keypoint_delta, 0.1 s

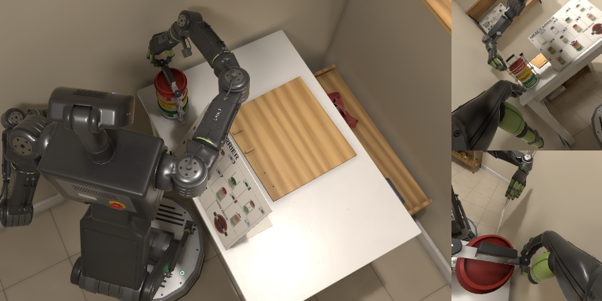R -172 1426 944, -1 100 -1, -99 -1 -11, 17, tips 14 31 124, 24 63 125, 6 64 125, -10 43 56, -22 42 51. L -462 1506 725, 35 93 13, -86 37 -35, 96, tips 15 12 123, 21 -106 124, 4 -106 125, -13 -107 122, -28 -104 102. Base. Camera 1650, 4 92 39, 100 -4 0

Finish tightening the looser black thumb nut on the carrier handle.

R500499501485500496514501503t502523491i498491497m500487494r500500500l501500501 L500500500500500499500500499 B500500500
